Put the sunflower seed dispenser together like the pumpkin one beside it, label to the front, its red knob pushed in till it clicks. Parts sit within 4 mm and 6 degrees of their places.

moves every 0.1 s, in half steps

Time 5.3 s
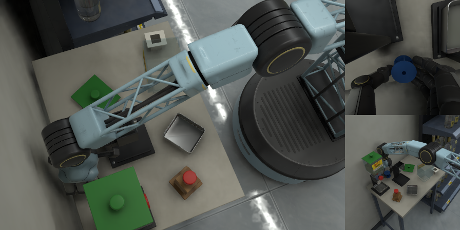C571 R463756298500600500511500401045t500466676i530534678m500534678r470534678e564650342

R500482500t500501500i500499500m500499500r500499500
R502472500t500505499i500498500m500497500r500498500
R502466502t500507498i500497499m500495499r500497499
R500478502t500505498i500498499m500497499r500498499
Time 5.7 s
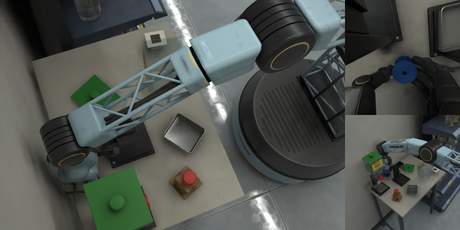C571 R463751298500600500511500401039t500470675i530531678m500532678r470531678e564645343

R500492500t500503500i500497500m500497500r500497500
R500502500500500498500t500500501i500499500r500499500
Rt500499501m500499500
Rm500498499
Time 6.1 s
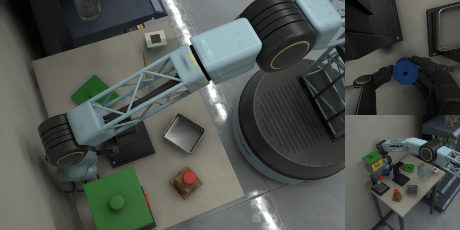C571 R463750298500600499511499401037t500471675i530529677m500531678r470529677e564646343

hold
Rm500499500
R500488500
R500472500t500499500
